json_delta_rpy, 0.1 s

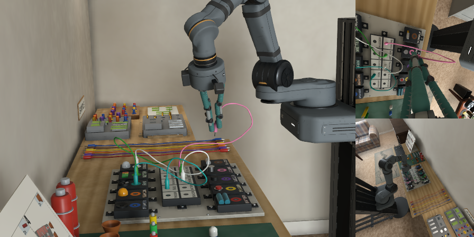R 412 167 171, -13 -30 -95, -54 -78 32, 15. Camera 596 1640 515, -5 -98 -21, -100 6 -3

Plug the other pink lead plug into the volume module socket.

{"arm": {"position": {"x": -3.3, "y": 2.0, "z": -18.9}, "rotation": {"roll": -0.8, "pitch": 1.4, "yaw": 0.9}, "grip": 0.00}}
